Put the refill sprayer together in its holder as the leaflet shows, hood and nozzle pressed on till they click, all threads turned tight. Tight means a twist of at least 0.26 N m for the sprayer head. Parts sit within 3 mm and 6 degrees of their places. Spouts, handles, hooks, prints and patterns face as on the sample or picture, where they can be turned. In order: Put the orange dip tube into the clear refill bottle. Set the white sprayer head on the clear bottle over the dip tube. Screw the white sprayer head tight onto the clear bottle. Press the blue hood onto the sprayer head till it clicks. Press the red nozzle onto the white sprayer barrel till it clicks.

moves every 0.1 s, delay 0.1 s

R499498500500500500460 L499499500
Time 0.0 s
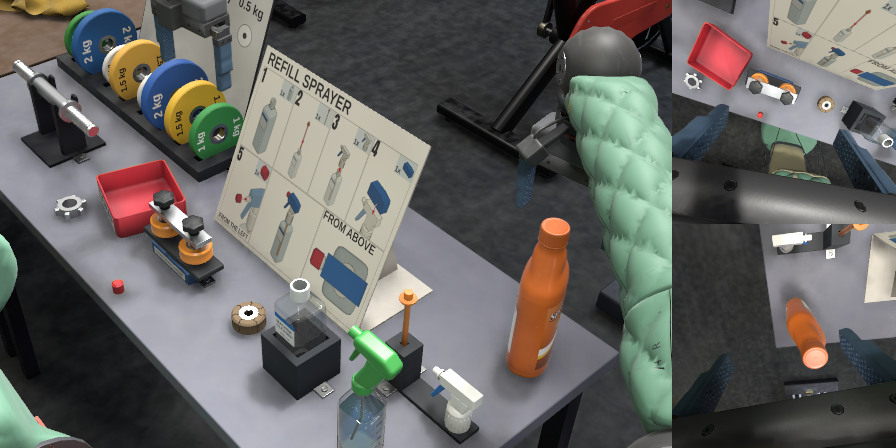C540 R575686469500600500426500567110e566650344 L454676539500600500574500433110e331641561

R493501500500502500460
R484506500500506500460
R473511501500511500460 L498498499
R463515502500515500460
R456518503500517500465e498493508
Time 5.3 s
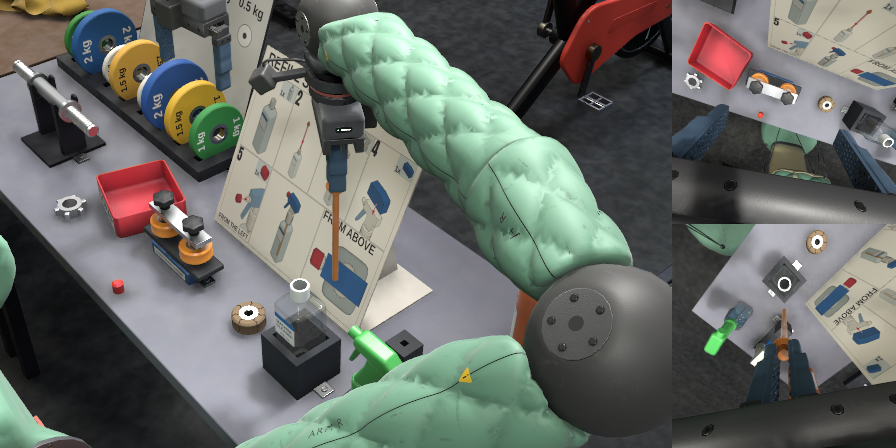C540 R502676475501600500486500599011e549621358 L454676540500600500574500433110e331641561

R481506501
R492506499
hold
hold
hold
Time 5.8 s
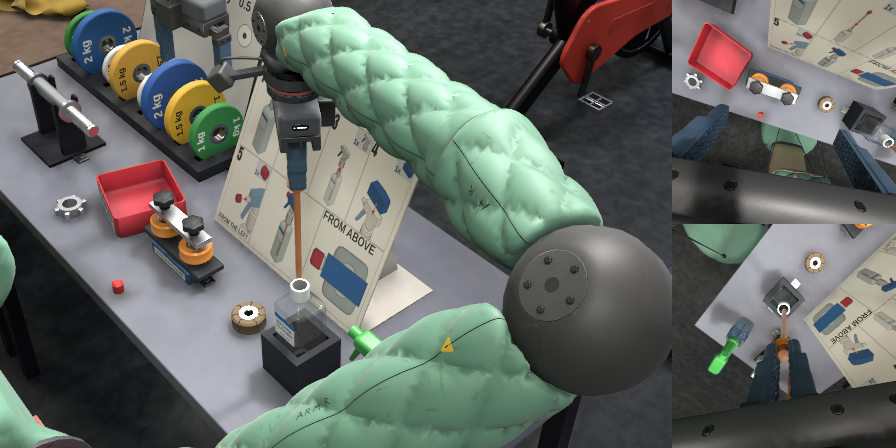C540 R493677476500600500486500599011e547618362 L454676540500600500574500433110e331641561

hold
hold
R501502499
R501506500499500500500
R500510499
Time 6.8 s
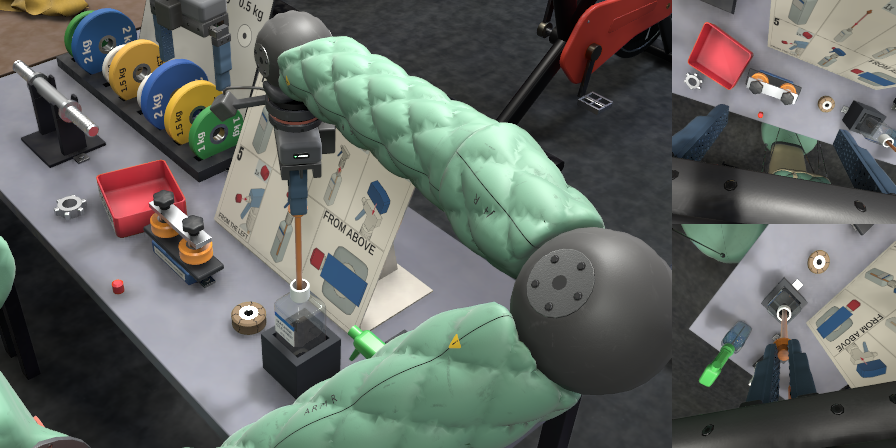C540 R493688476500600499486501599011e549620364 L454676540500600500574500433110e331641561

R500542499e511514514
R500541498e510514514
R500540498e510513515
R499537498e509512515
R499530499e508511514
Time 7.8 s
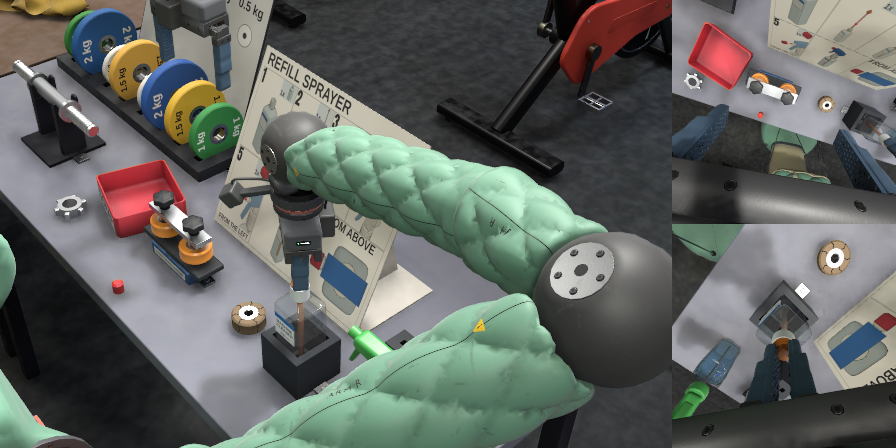C540 R493719476500600500486500599011e555629373 L454676540500600500574500433110e331641561

R500499499500500500530
hold
hold
hold
R500497498
R500490498
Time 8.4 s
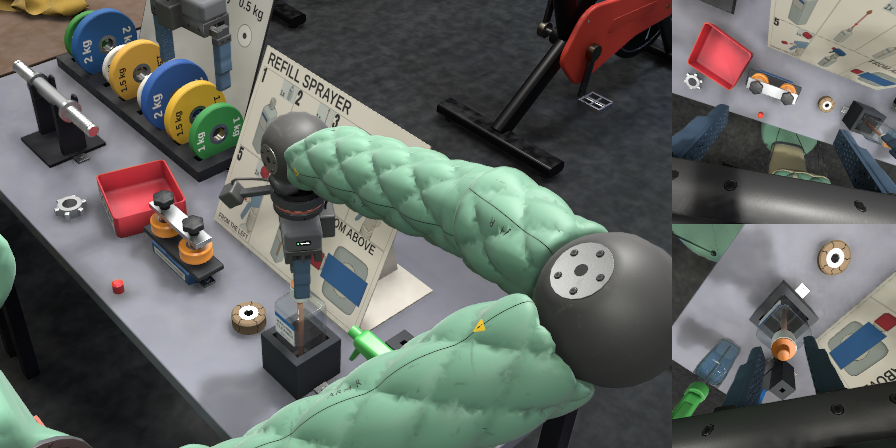C540 R493719476500600499486501599041e555629373 L454676540500600500574500433110e331641561

R502483498500502500500
R513482493500508500500e501500485
R526486487500514500500e503504474
R535495482500517500500e507509470
R538503481501518500500e508513470
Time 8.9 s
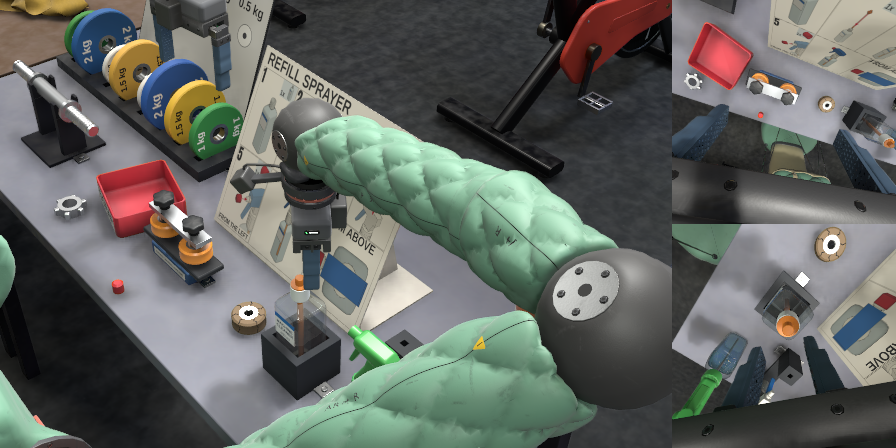C540 R498713474500600499497501600041e555628365 L454676540500600500574500433110e331641561

R538508481500518500500e508514472
R538509481500518500500e509518474
R537508482500517499500e516529475
R537508482500517499500e518535476
R537509481500518500500e518540476
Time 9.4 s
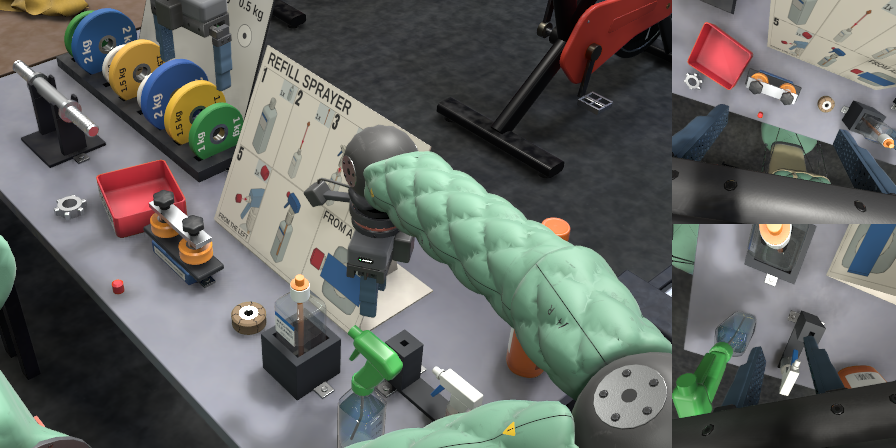C540 R519717464500600500530500595041e560638347 L454676540500600500574500433110e331641561

R537509481500518500500e514536477
R536512482500518499500e511532478
R535514483500518499500e510533481
R531520485500518499500e509532484
R526525487500517500500
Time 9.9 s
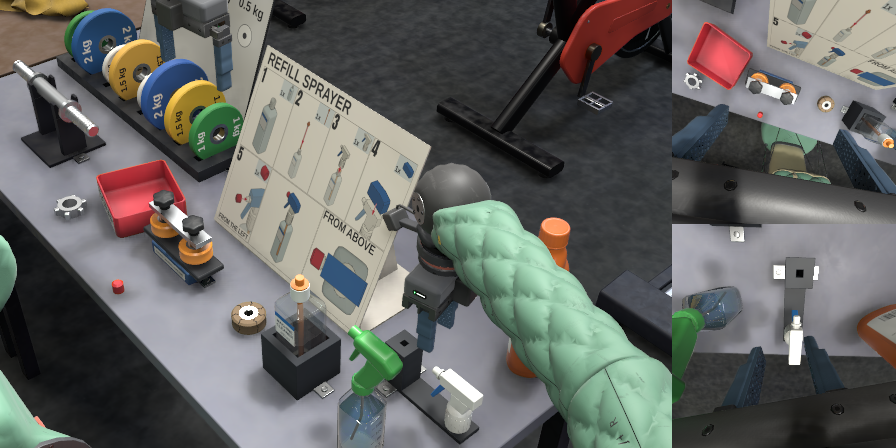C540 R539723455500600500560500580041e567657332 L454676539500600500574500433110e331641561

R517525492500514500500e507522495
R508520496500510499500e508521502
R501511498500505499500e506514504
R499503499
hold
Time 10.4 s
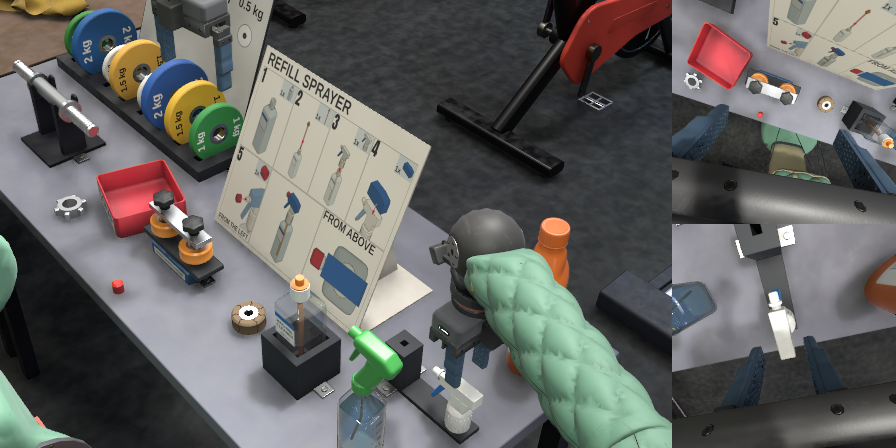C540 R548735451500600500576500565041e570669327 L454676539500600500574500433110e331641561

R498498500
hold
hold
hold
R498498501
hold
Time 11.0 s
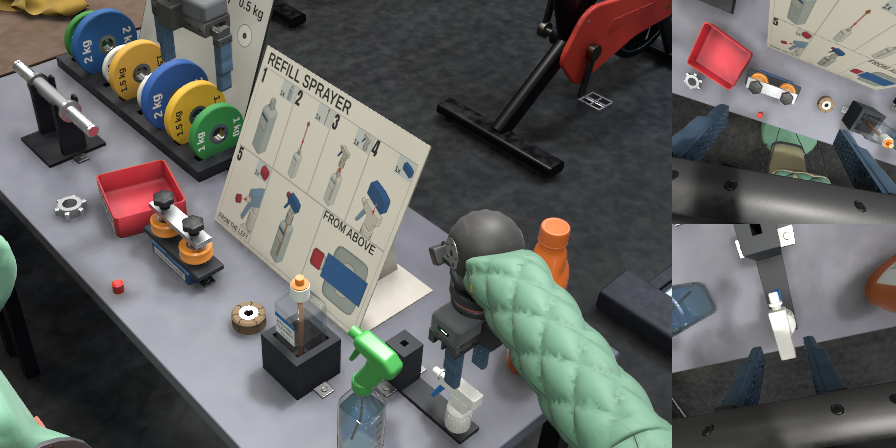C540 R548735451500600500576500565041e570669327 L454676539500600500574500433110e331641561

hold
hold
R499511499
R499522499
R499524500499501500500
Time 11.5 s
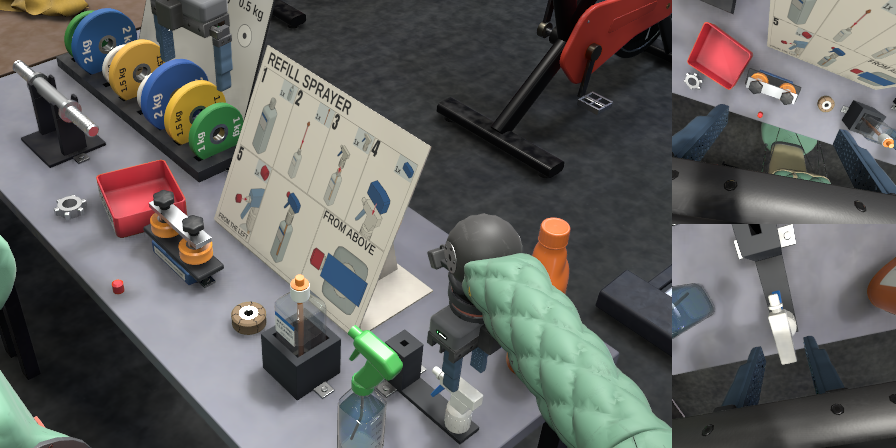C540 R547739451500600500576500565041e570670327 L454676539500600500574500433110e331641561

R499519500
R498511500e503502506
Re501498504
hold
R499498499
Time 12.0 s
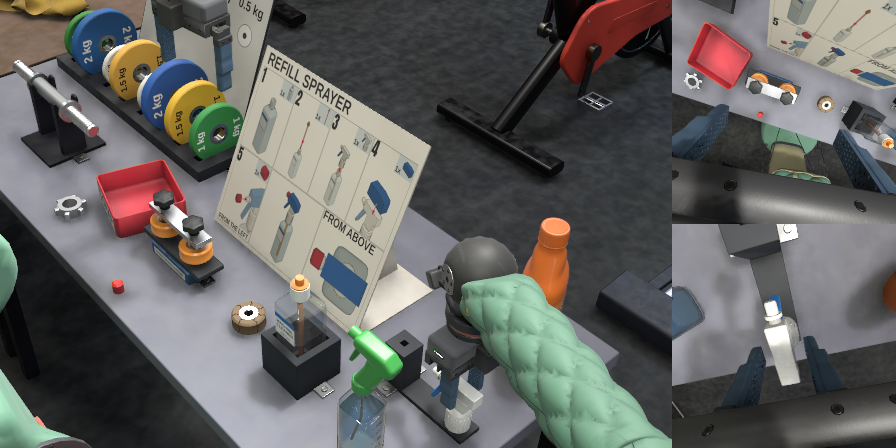C540 R547746451500600500577500564041e571672329 L454676539500600500574500433110e331641561

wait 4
R499498500
hold
hold
R499499499500500500460
hold
R499498500
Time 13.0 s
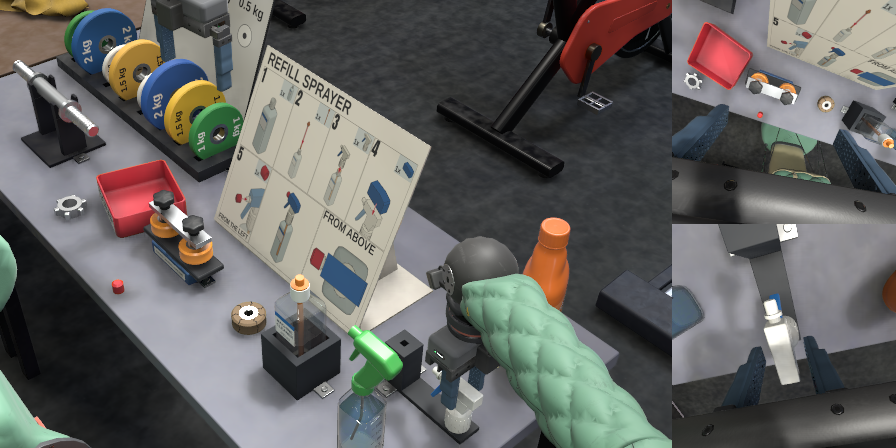C540 R547746451500600499577501564041e571672329 L454676539500600500574500433110e331641561

R499498500
hold
hold
R499497500
R499489500
R498478500
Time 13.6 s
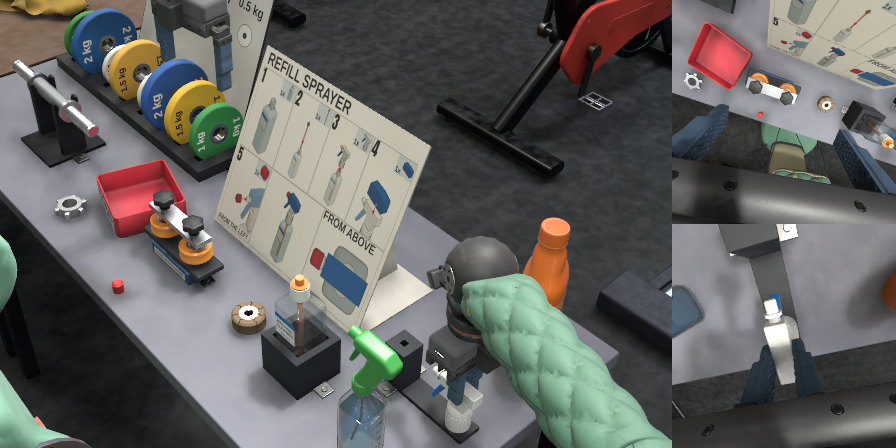C540 R547745451500600499577501564018e571672329 L454676539500600500574500433110e331641561

R496465501e497486503
R493456502e496482505
R484453507e496477513
R475454511500499500500e497476518
R467457515e496472525
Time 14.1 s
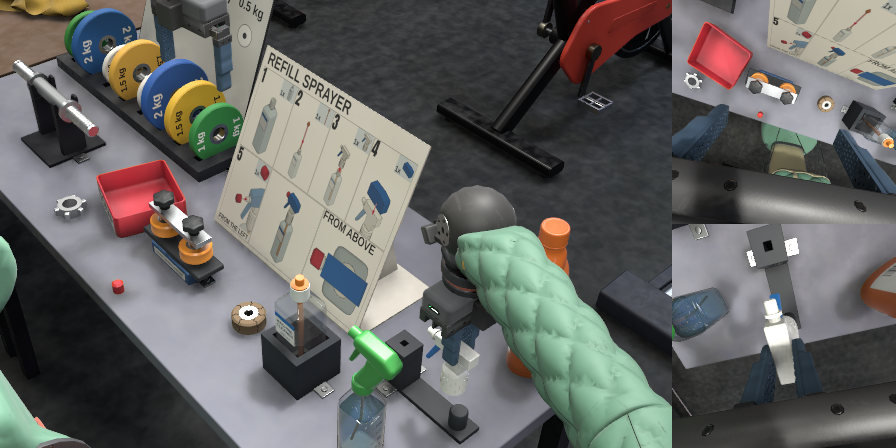C540 R543725453500600500577500564018e569665329 L454676539500600500574500433110e331641561

R464462516e495471528
R461464517e494470531
R460465517500499500500e493470532
R459466518e492471533
R460467518e490472532
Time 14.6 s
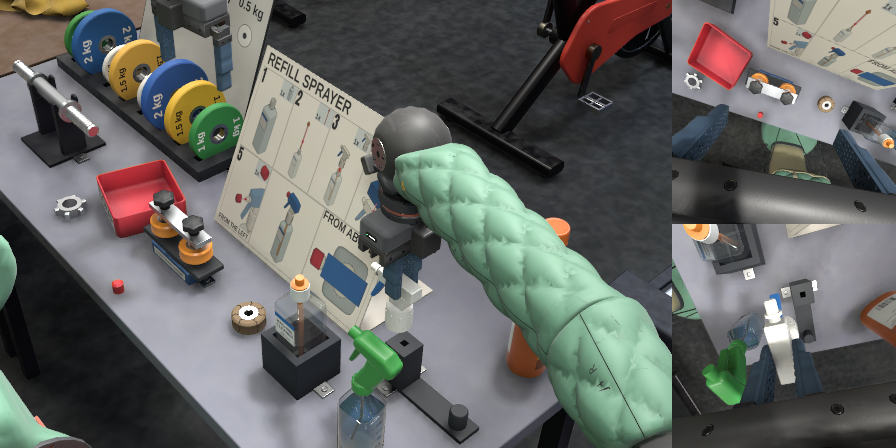C540 R523706462500600499576500565018e565649342 L454676540500600500574500433110e331641561

R461469517e489473532
R464473516e489476530
R473486511e493485525
R482498507e497493519
R491502503
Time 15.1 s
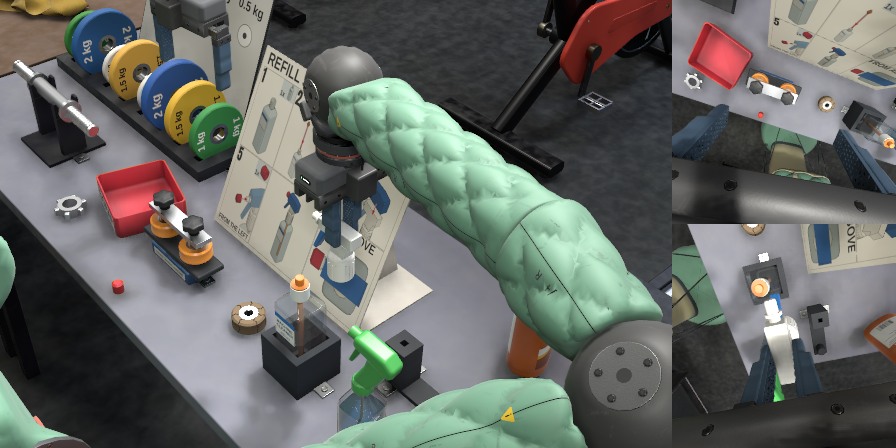C540 R505694470500600499576500566018e559635356 L454676540500600500574500433110e331641561

hold
R499500498
hold
hold
hold
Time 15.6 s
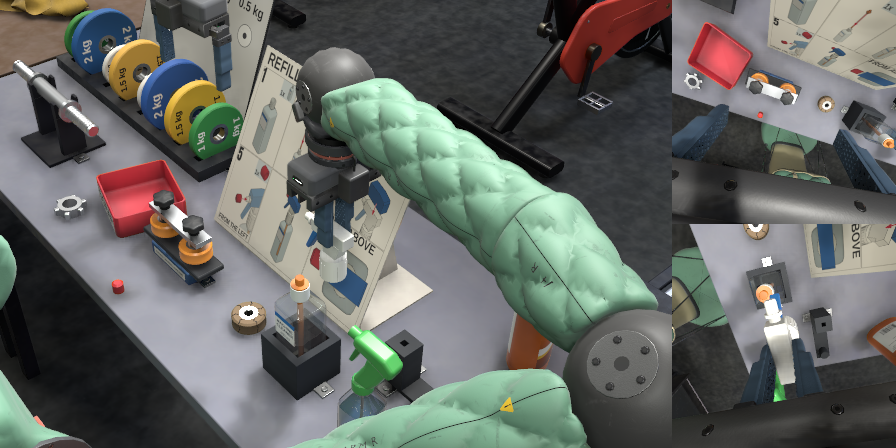C540 R504695471500600500576500566018e559634358 L454676540500600500574500433110e331641561

R488504505
R476509510
R472510512
R476508510501499500500e495493525
R486507505
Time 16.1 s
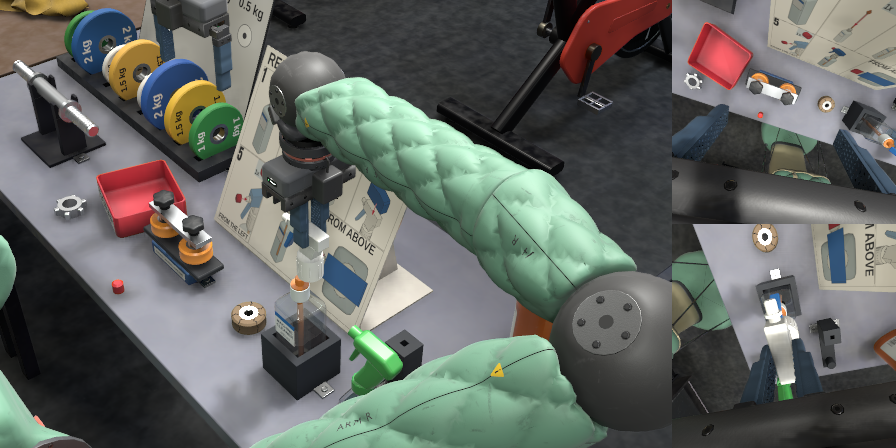C540 R495699475500600499575500566018e558632365 L454676540500600500574500433110e331641561

R495507500
R500510498
R501512498
R500511499
R499509499
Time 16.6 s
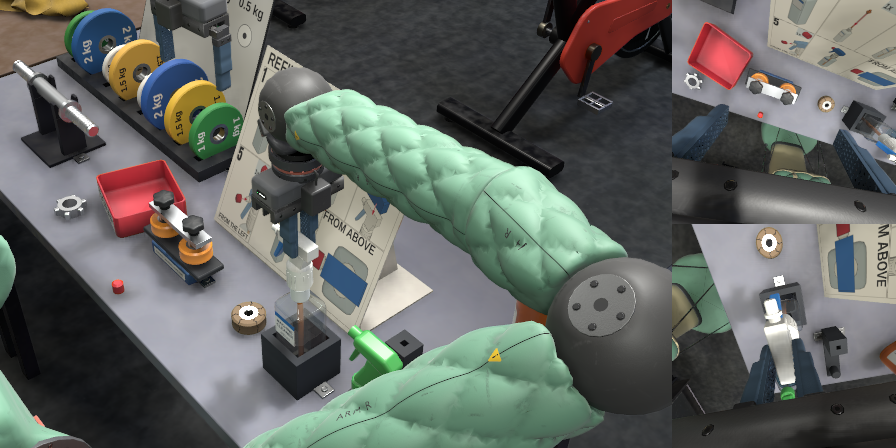C540 R493705476500600500575500566018e558632369 L454676540500600500574500433110e331641561

R499504499
hold
hold
hold
hold
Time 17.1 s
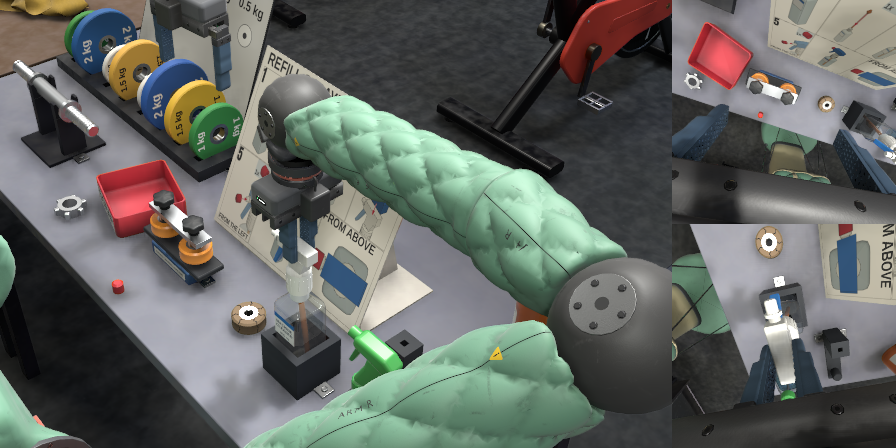C540 R493706476500600500575500566018e558633370 L454676540500600500574500433110e331641561

hold
hold
hold
hold
hold
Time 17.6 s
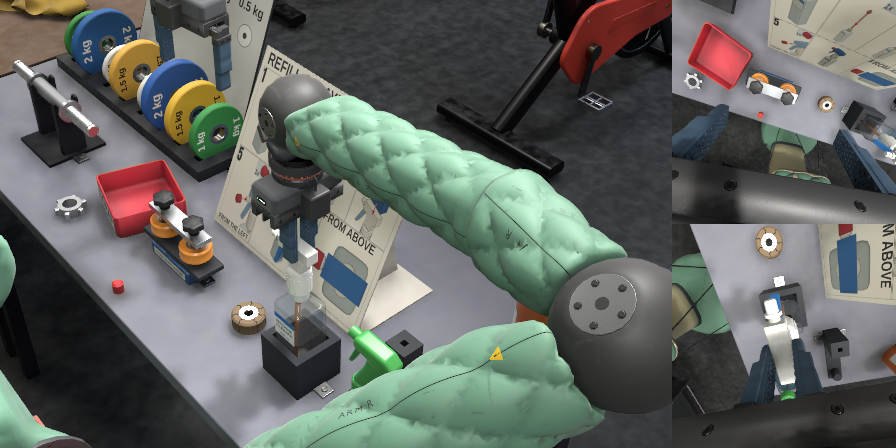C540 R493706476500600500575500566018e558633370 L454676540500600500574500433110e331641561

hold
hold
hold
R500500499500523500500e493490501
R500500499500546500500
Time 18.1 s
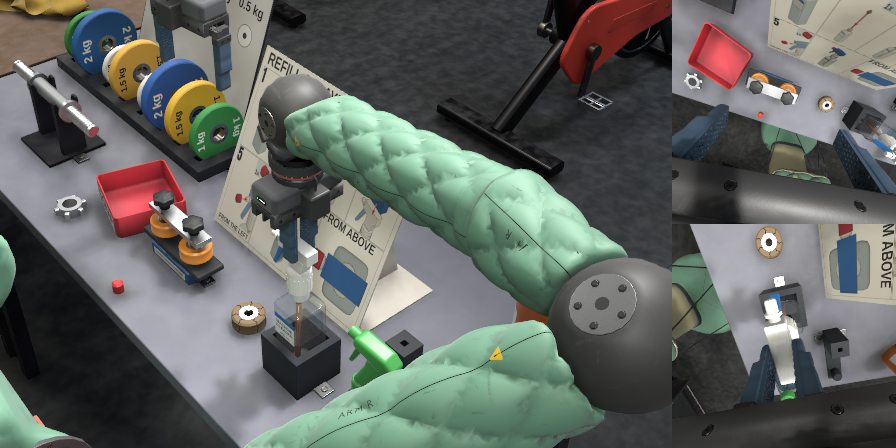C540 R493706476500600500577500563018e558633370 L454676540500600500574500433110e331641561

R499500498500555499500e481475499
R499500499500556499500
R499500499500556499500e477472500
R500500499500551500500
R500500499500533500500
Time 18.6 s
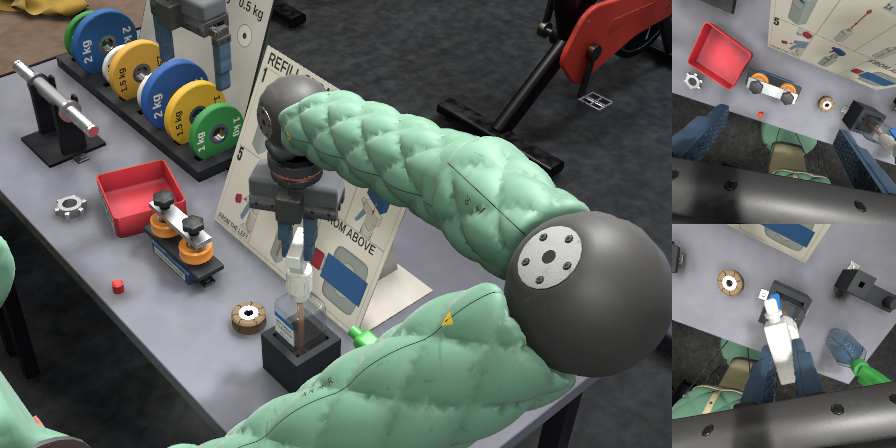C540 R492706476500600500595500469018e548619367 L454676540500600500574500433110e331641561

hold
R500500499500502500500
hold
hold
R500500498500499500540
R500500498500499500540
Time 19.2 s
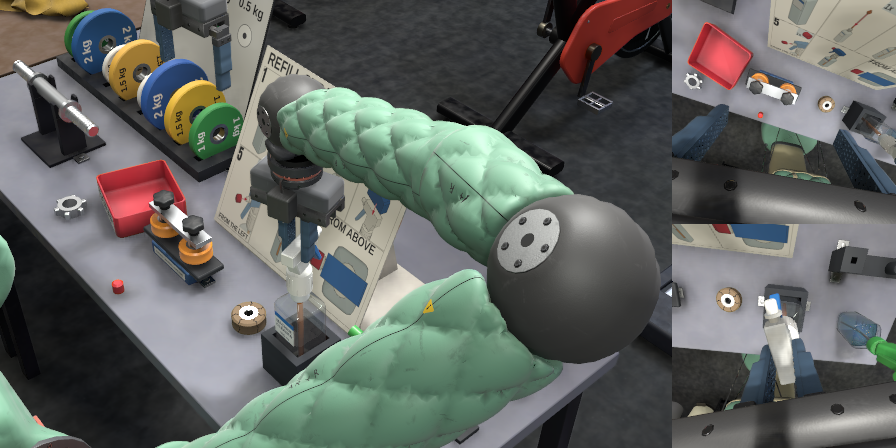C540 R493706476500600500586500450018e544615367 L454676540500600500574500433110e331641561

R500500499500499500540
R500499499500500500540
R500498498500500500532
hold
R498498496500499500500e499499503
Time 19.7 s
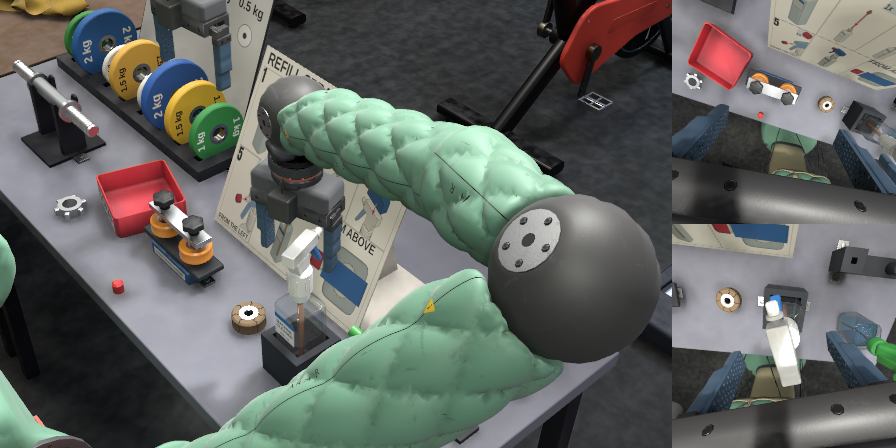C540 R493707476500600500587500450088e544615367 L454676540500600500574500433110e331641561

R489497486500494500500
R477496476500489500500
R463497477500486500500
R453498488500486500500e490490519
R452499508500486500500e486487538
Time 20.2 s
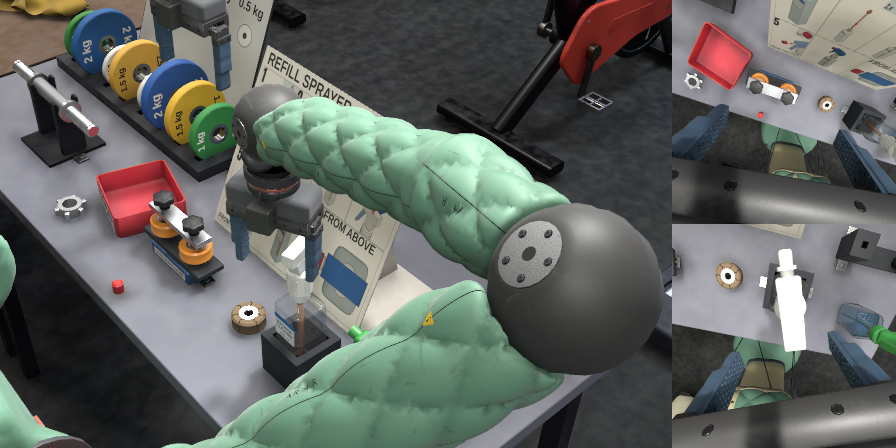C540 R484706469500600500593500462088e543614364 L454676540500600500574500433110e331641561

R462499527500486500500e488493550
R482500539500486501500e497503550
R505500540500487501500
R525499532500486501500
R537499518501486500500
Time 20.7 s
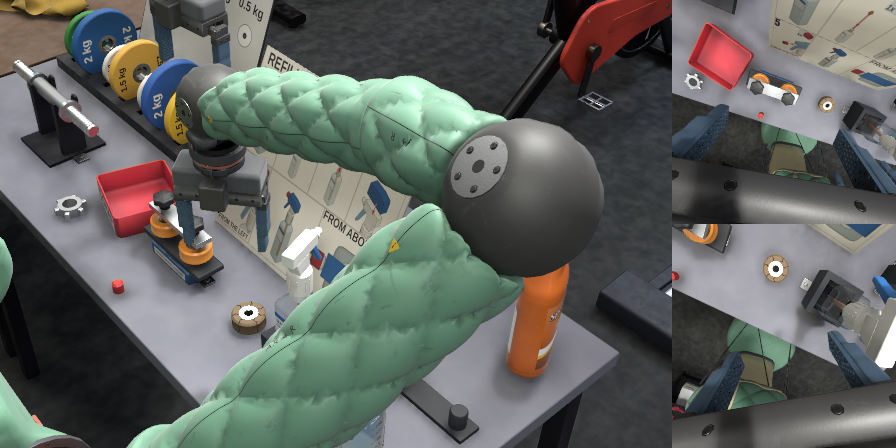C540 R470706483500600499599500488088e539612385 L454676540500600500574500433110e332641561

R545498500501486500500e525525487
R543498482500487500500e525523472
R533499465501487500500e524523461
R520499454501487499500e521522456
R503499449500486499500e515518458
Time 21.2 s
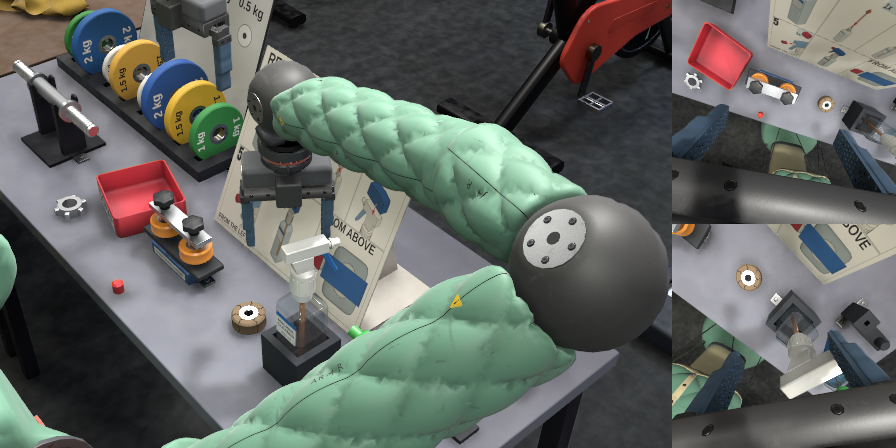C540 R490706481500600500599500513088e551623373 L454676540500600500574500433110e331641561

R485500452499486500500e508511470
R469500464499487500500e500501490
R459499479499487500500e495492510
R458499501500487500500e492488532
R463500518500486500500e491489545
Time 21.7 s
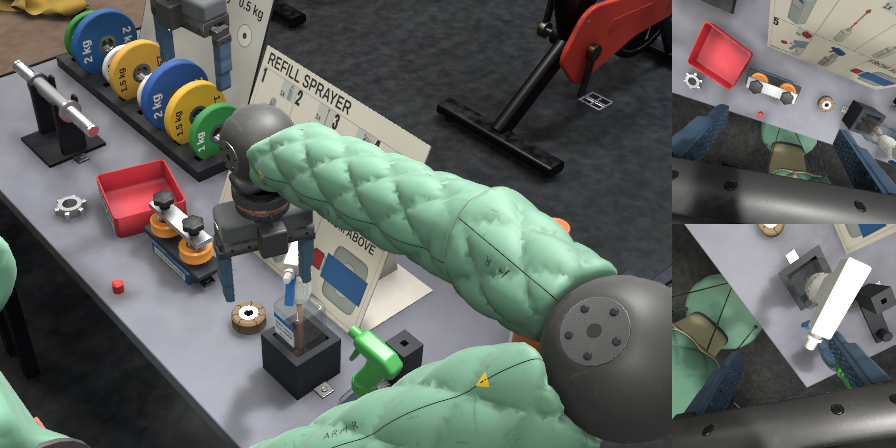C540 R481706460500600500592499538088e553626360 L454676539500600500574500433110e331641561

R478500532500486500500e494496549
R495499539500486501500e500505544
R516499535500487501500e509515528
R529500528500487501500e514521515
R523499514501492500500e511516506
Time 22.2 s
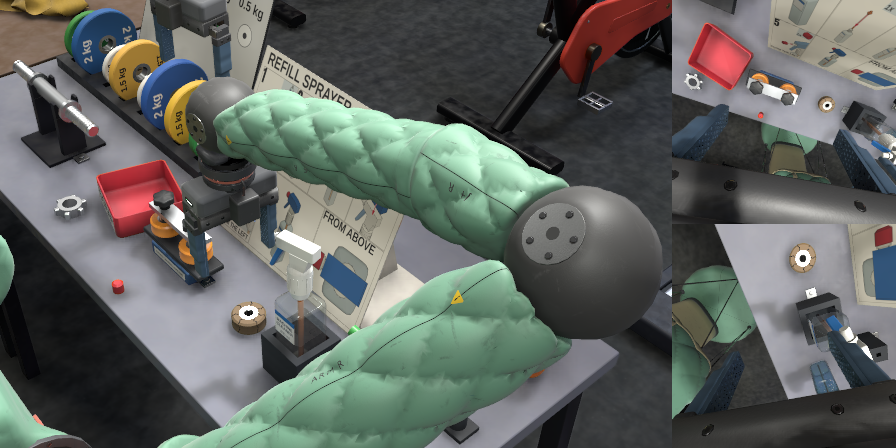C540 R474707476500600500580500561088e551624380 L454676540500600500574500433110e331641561

R509499504
hold
hold
hold
hold
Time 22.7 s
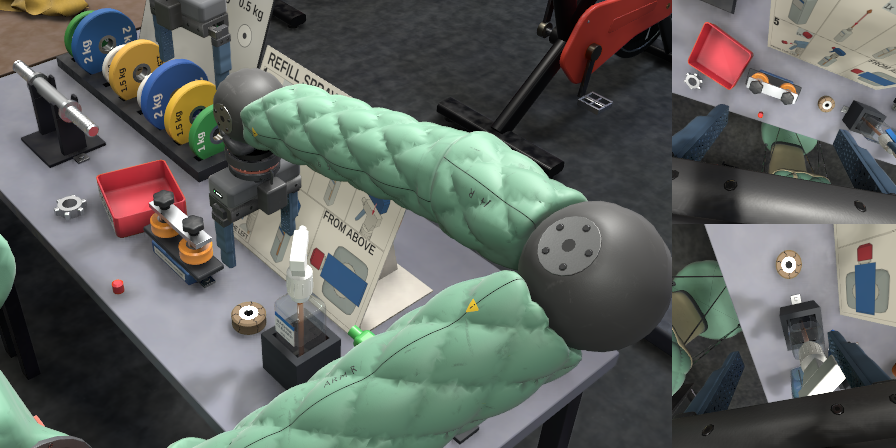C540 R479707480500600500575500566088e554628381 L454676540500600500574500433110e331641561

R501499498
R502499497
hold
hold
hold
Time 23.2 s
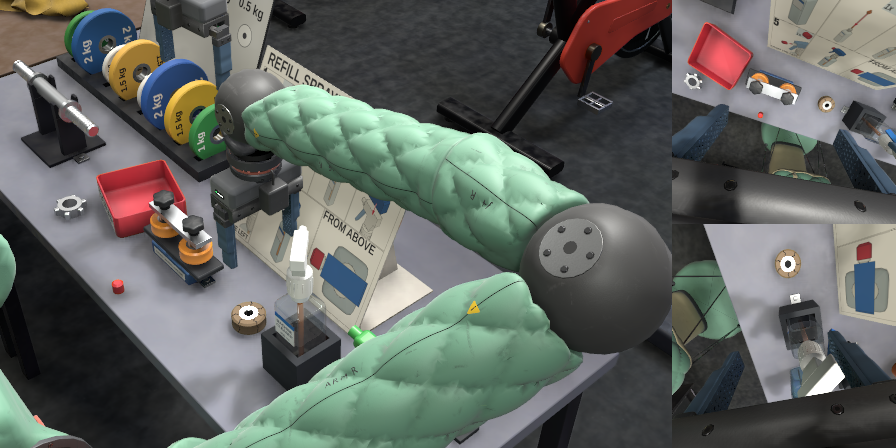C540 R480707480500600500575500566088e554628381 L454676540500600500574500433110e331641561

R521499495500494500500
R542499488500489500500e521527473
R546500473500487501500e522530458
R536499459500486500500e518527452
R514499453500486499500e513522456
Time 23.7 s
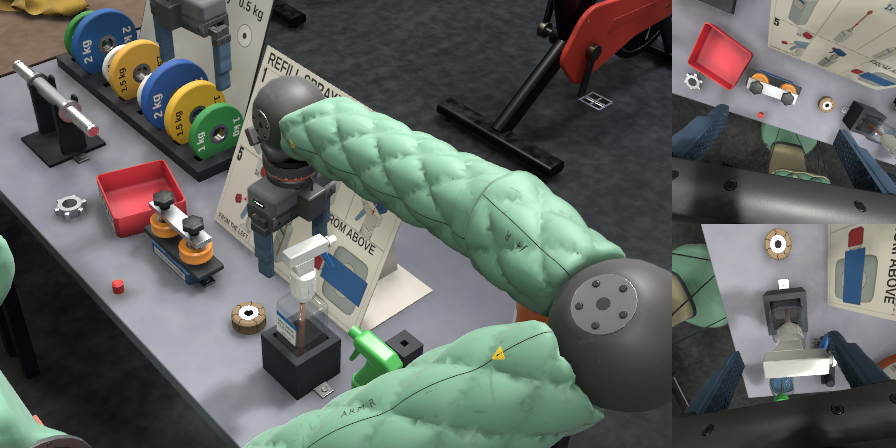C540 R493707475500600500565500576088e560636368 L454676540500600500574500433110e332641561

R495499452500486499500e508516464
R478499462499487500500e503507481
R465499474499487500500e499497500
R460500494500487500500e495489524
R461499511499486500500e494485541
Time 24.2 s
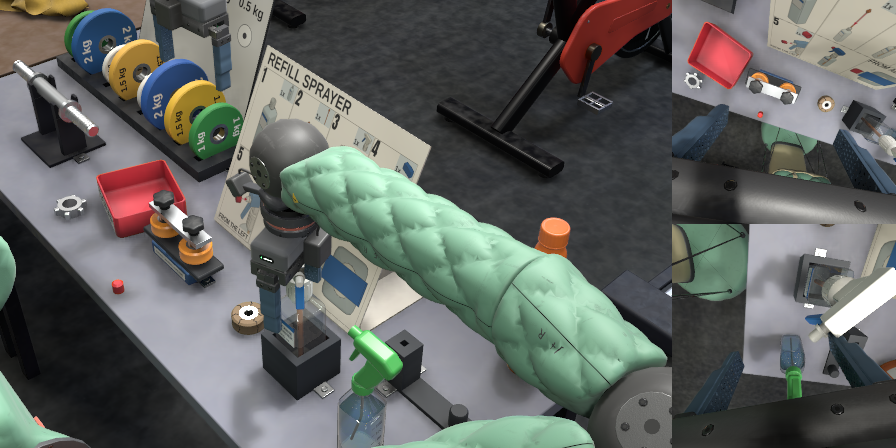C540 R490707454500600501544499590090e563642352 L454676539500600500574500433110e331641561

R473498528499486500500e495488551
R487499540500486500500e498497551
R509500542500486501500e504508537
R527501537500486501500e509517521
R542500522501487500500e514524500
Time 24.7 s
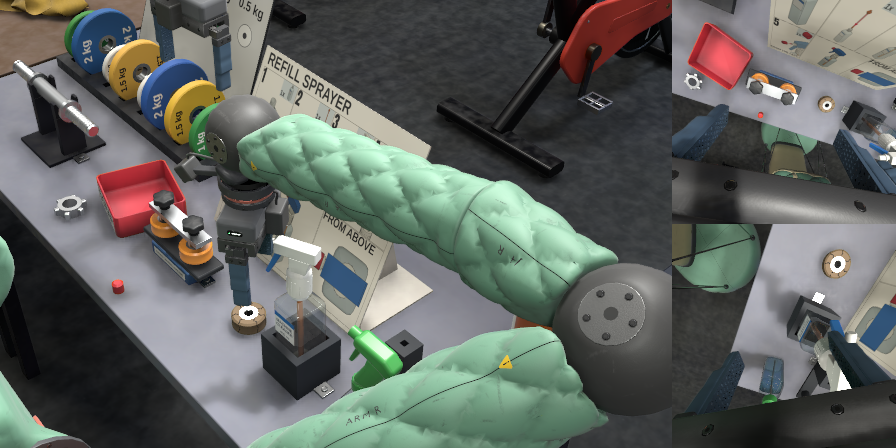C540 R480707469500600500520500598088e561637373 L454676540500600500574500433110e332641561

R549499506501487500500e516527483
R543499489501486500500e515526473
R532499481501486500500e512523472
R521499481500486499500
R510499487500488499500
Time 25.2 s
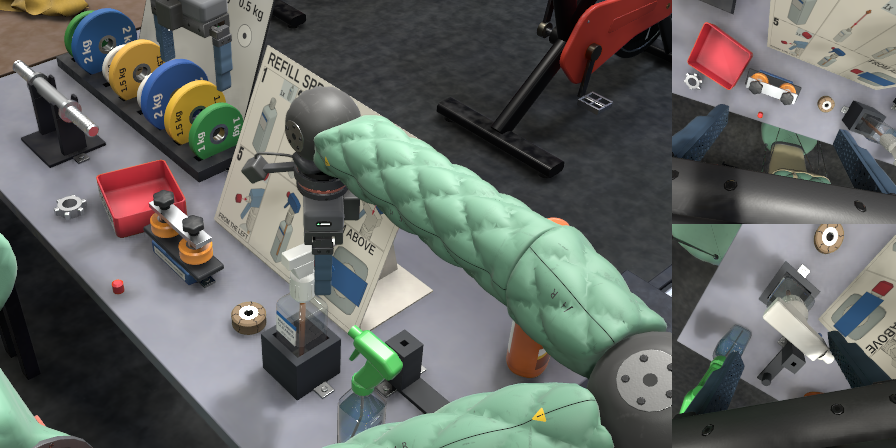C540 R502708471499600500494500600088e568649364 L454676540500600500574500433110e331641561

R493498500500492500500
R479497513
R472497519e493486536
R472497518e491485534
R482497510e494492523
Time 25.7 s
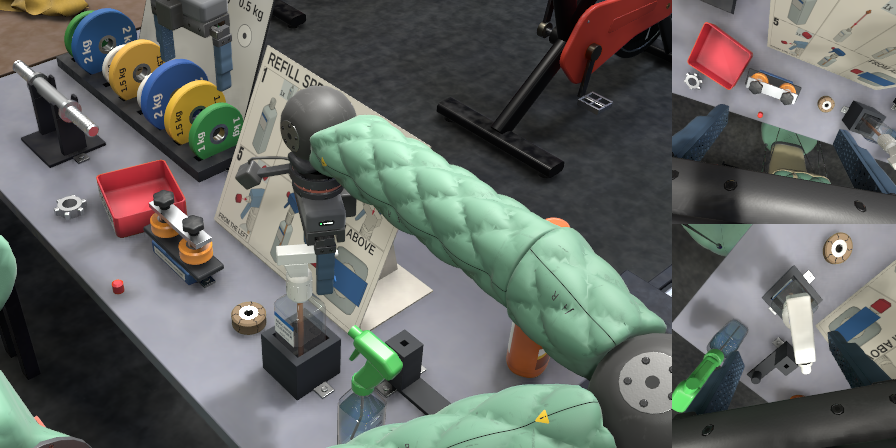C540 R498707473499600500481500598088e567648368 L454676540500600500574500433110e331641561

R494498502e499501510
hold
hold
R500499499500500500460
R499499499500500500460
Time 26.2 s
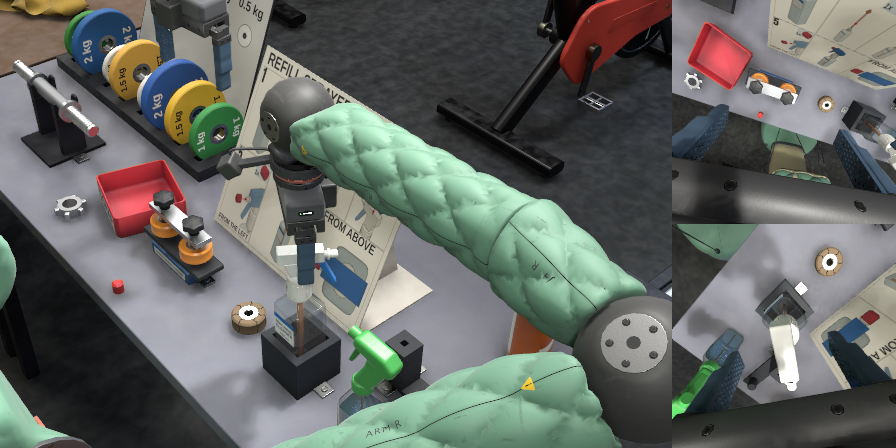C540 R493707476500600500482500598088e566646373 L454676540500600500574500433110e331641561

R499499499500500500460
R499499499500500500460
R500499499500500500460
R500498498501500500460
R500498498501500500460
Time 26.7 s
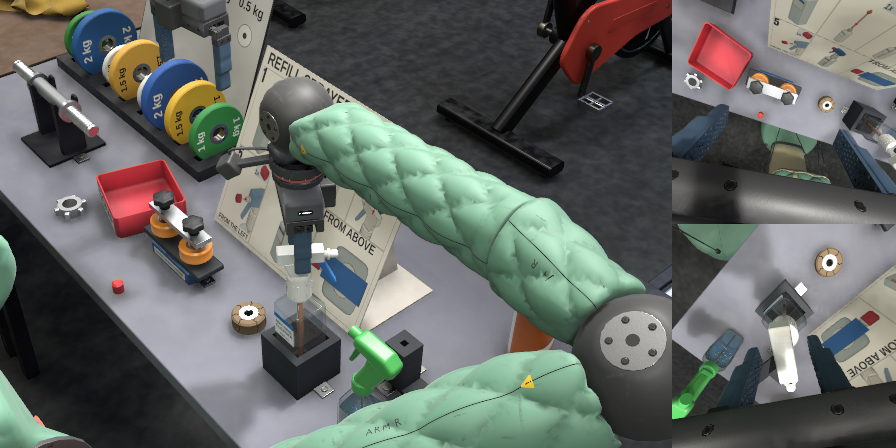C540 R493707476500600500481500598048e566646374 L454676540500600500574500433110e331641561

R500499499500500500473
R500499499
hold
R499499499500504500500
R499499498500523500500
